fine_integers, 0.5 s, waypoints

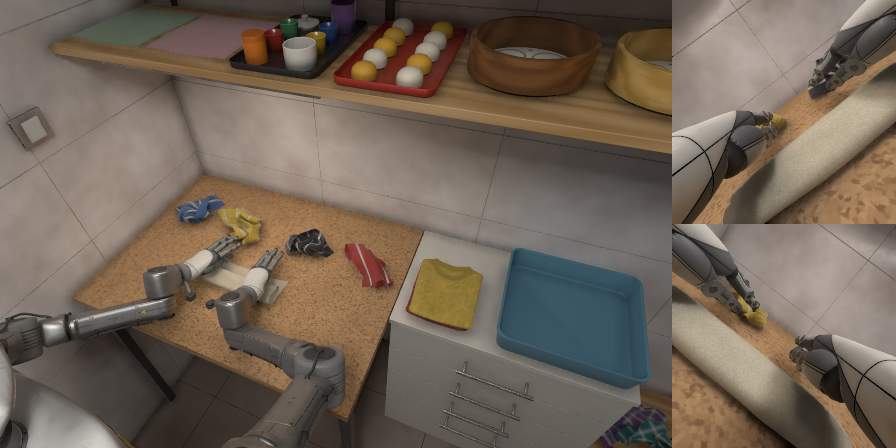R 686 142 793, 41 6 -91, 90 13 41, 38, tips 30 105 101, 29 152 108, 5 166 110, -19 156 106. L 685 296 794, 41 -7 -91, -90 14 -41, 38, tips 30 -105 101, 29 -152 108, 5 -166 110, -19 -157 105. Base. Camera 83 -433 1806, 64 33 -69, 41 -91 -5
68578,14235,79259,18484,21419,4616,3782,3049,10486,10090,2862,15202,10849,479,16573,10997,-1933,15617,10568,68512,29621,79378,-18441,21476,-4654,3794,3048,-10480,10096,2883,-15236,10810,457,-16552,11014,-1892,-15652,10513,0,0,0

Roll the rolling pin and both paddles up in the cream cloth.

65253,14285,80259,18329,21231,4930,3806,3013,10452,10143,2902,15439,10433,473,16547,10972,-1941,15629,10555,65237,29569,80495,-18260,21276,-4888,3867,3021,-10481,10106,2929,-15536,10410,453,-16601,10958,-1901,-15662,10502,1,-2,1
